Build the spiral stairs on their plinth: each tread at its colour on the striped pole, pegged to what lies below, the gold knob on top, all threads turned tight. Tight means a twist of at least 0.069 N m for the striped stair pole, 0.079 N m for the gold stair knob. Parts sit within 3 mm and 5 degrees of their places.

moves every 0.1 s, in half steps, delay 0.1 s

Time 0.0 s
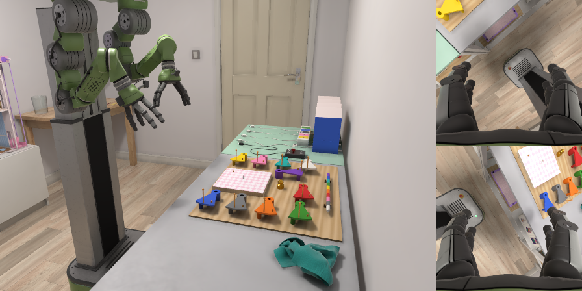C518 R435569528543590507565474429126t518426647i518574647m482574647r482426647e353553560 L447563596507597478416494447126t518574647i518426647m482426647r482574647e387535651

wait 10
B501500497
B504500490
B507500480
B511500470
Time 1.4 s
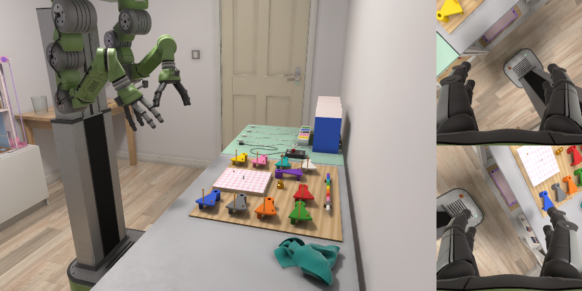C518 R433569526544590506563474427126t518426647i518574647m482574647r482426647e353553560 L448563594506597478414494449126t518574647i518426647m482426647r482574647e390535650

B515500460
B518500451
B520500444
B523499437
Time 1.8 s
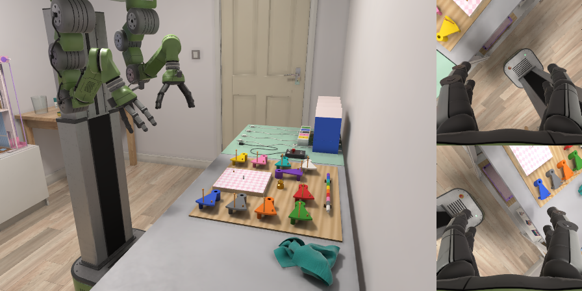C518 R430569515544590500552474419126t518426647i518574647m482574647r482426647e355553561 L454563580503597477408494462126t518574647i518426647m482426647r482574647e405535645

B525499431
B527499426
B528499423
B529498420
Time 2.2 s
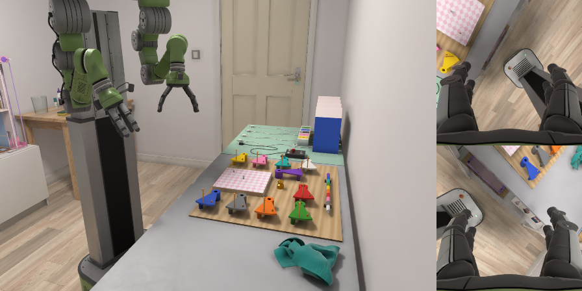C518 R421569500543590490533474409126t518426647i518574647m482574647r482426647e358553561 L459563558498597477402494483126t518574647i518426647m482426647r482574647e425535632

B529498420
B529499420
B528499423
B526499426
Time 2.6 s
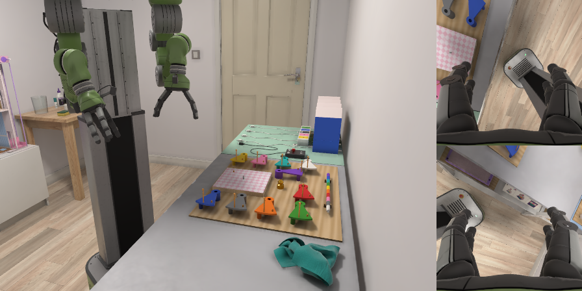C518 R408569486539590480510474404126t518426647i518574647m482574647r482426647e362553560 L459563533492597479400494507126t518574647i518426647m482426647r482574647e443535613

B525499431
B523499436
B521499443
B518500451
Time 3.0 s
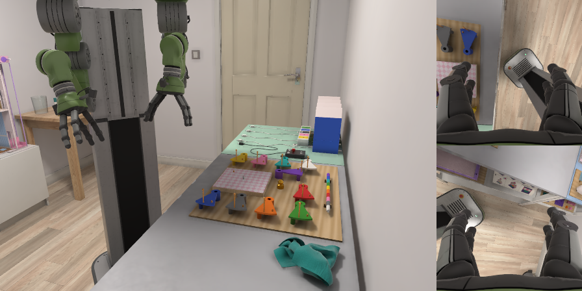C518 R395569477535590473491474404126t518426647i518574647m482574647r482426647e364553559 L454564513488597481404494526126t518574647i518426647m482426647r482574647e454535595

B514500460
B511500469
B508500478
B504500488
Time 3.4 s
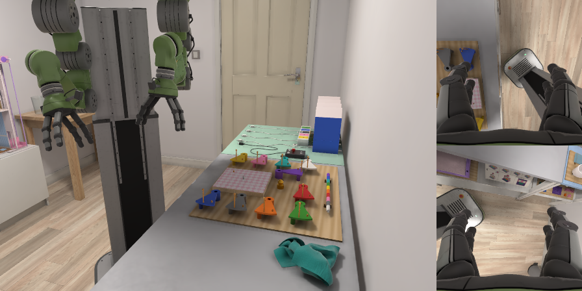C518 R388569473532590470482474405126t518426647i518574647m482574647r482426647e365553558 L450564504486597482407494536126t518574647i518426647m482426647r482574647e459535585

hold
hold
hold
hold
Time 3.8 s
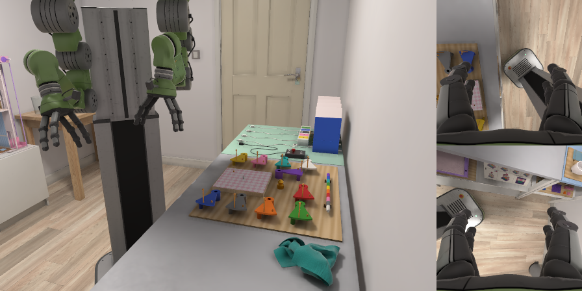C518 R387569474532590469481474405126t518426647i518574647m482574647r482426647e365553558 L450563504486597482407494537126t518574647i518426647m482426647r482574647e459535584

hold
hold
E508501
E532503
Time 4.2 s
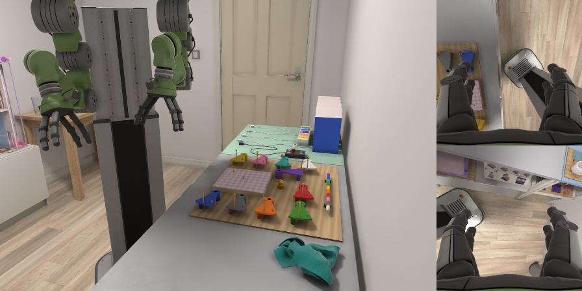C518 R387569474532590469481474405126t518426647i518574647m482574647r482426647e365553558 L450563504486597482407494537126t518574647i518426647m482426647r482574647e459535584

E564505
E593507
E606508
E600508
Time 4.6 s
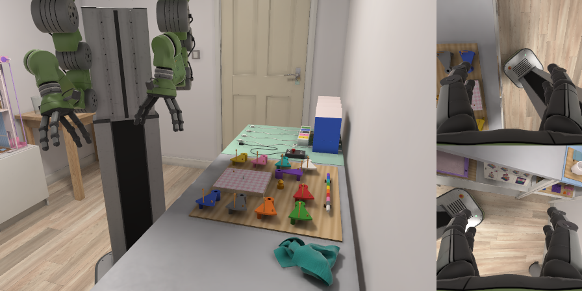C518 R387569474532590469481474405126t518426647i518574647m482574647r482426647e365553558 L450563504486597482407494537126t518574647i518426647m482426647r482574647e459535584

E573506
hold
hold
hold
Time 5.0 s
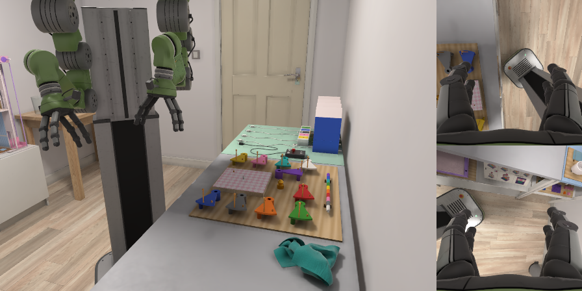C518 R387569474532590469481474405126t518426647i518574647m482574647r482426647e365553558 L450563504486597482407494537126t518574647i518426647m482426647r482574647e459535584

hold
hold
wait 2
R483500475489494512500t500505500i500495500m500495500r500505500 L522510480496494491500t500494500i500506500m500506500r500494500
R466500448478486525500t500511500i500489500m500489500r500511500 L543520457492486481500t500489500i500511500m500511500r500489500
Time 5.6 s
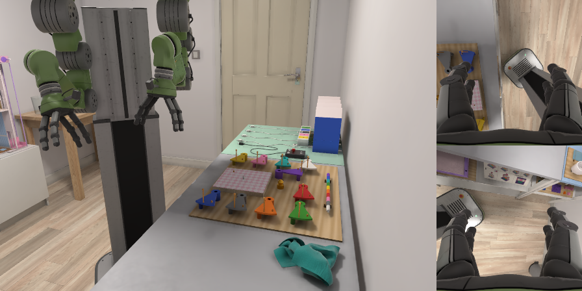C518 R386569472529590467484470406126t518427647i518572647m482572647r482427647e365553558 L452564502489597480406497535126t518573647i518427647m482427647r482573647e459536583

R458498432475482530500t500511500i500489500m500489500r500511500 L554524445491482477500t500488500i500512500m500512500r500488500
R453494426474480536500t500509499i500489499m500489499r500511499 L561522440489482474500t500491500i500511500m500511500r500489500
R451486422473478541500t500507500i500489500m500489500r500511500 L566518434485480471500t500494500i500511500m500511500r500489500
R448480422470478545500t500506500i500489500m500489500r500511500 L571512431482480471500t500495500i500511500m500511500r500489500
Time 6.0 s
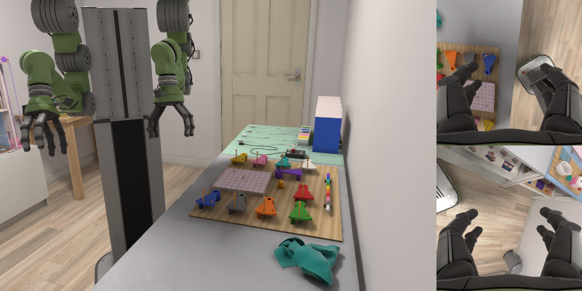C518 R375568455512587453508452413101t518441647i518557647m482557647r482443647e365555549 L465569489510596473404516521101t518559647i518442647m482442647r482558647e459541576

R446472423470478548500t500506500i500488500m500488500r500512500 L575504429480480468500t500495500i500511500m500511500r500489500
R445464421471476552500t500506500i500489500m500489500r500511500 L577496425477478467500t500493500i500511498m500511498r500489498
R444454420473476555500t500507500i500489500m500489500r500511500 L577488422474480467500t500492500i500511494m500511494r500489494
R445448421474478560500t500508500i500488500m500488500r500512500 L579480421474482467500t500492499i500512488m500512488r500488488
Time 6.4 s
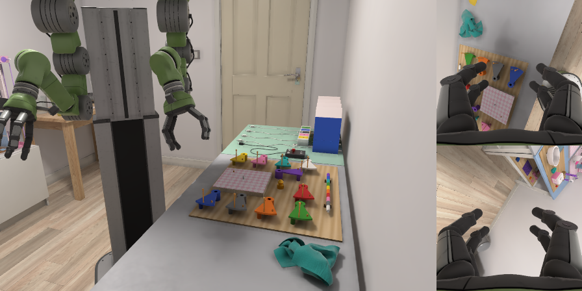C518 R363560437491576436543445429080t518448647i518544647m482544647r482456647e366557540 L483569472536585462408540502078t518551647i518457645m482457645r482543645e459545566

R447440425475478562500t500509500i500488500m500488500r500512500 L576470420472482466500t500492498i500513486m500513486r500487486
R451430427477478565500t500509500i500489500m500489500r500511500 L573460420470484465500t500491495i500511490m500511490r500489490
R455422432478480569500t500509500i500495500m500495500r500505500 L570452419469488466500t500491491i500511495m500511495r500489495
R460416435479482571500t500511500i500496500m500496500r500504500 L566444423467490467500t500490488i500510498m500510498r500490498
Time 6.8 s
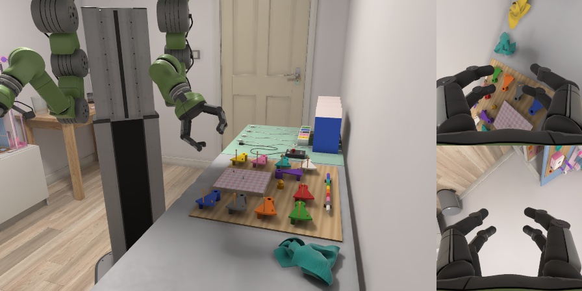C518 R351545420471555421576464447056t518460647i518532647m482532647r482468647e366557531 L499560454560564453422560482052t518540642i518472631m482472631r482528631e459548555

R466408441481484574500t500501500 L561436423466492465500t500489489i500506499m500506499r500494499
R472402446485486576500t500506499i500488497m500488497r500512497 L557430424466496465500t500491493i500506500m500506500r500494500
R481398452486488578500t500503500i500499500m500499500r500501500 L549424424465500468500t500492497i500504500m500504500r500496500
R487392458486490581500t500505500 L543420426465502468500t500493499
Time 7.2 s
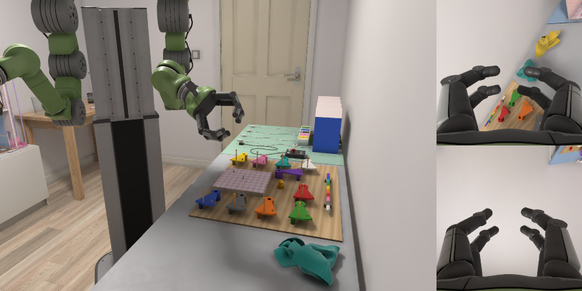C518 R345524407458525413591507458042t518467646i518525645m482525646r482475645e367557522 L512545436574535443439570463032t518527631i518480631m482480631r482520631e460548545

R496390463487492582500t500503500 L536416426467506467500t500494500
R503390469488496581500 L532414427467510467500t500495500
R513390474490498583500 L526412426467514467500t500500499i500501500m500501500r500499500
R522390480489502586500t500501500 L521412425470520467500t500499498i500504498m500504498r500496498
